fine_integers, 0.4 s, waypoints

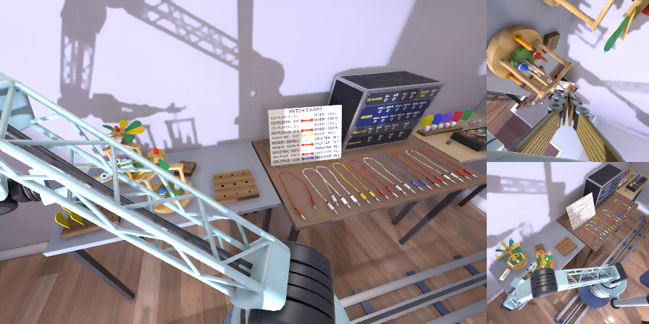R 725 -7 252, -28 -95 -11, 45 -23 86, 1. Base. Camera 33 143 722, 48 -60 -64, -78 -62 0
72528,-742,25228,17055,1968,-5995,106,0,0,0

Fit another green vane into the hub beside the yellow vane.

68608,-192,25162,16295,4881,-3373,0,-5,4,1
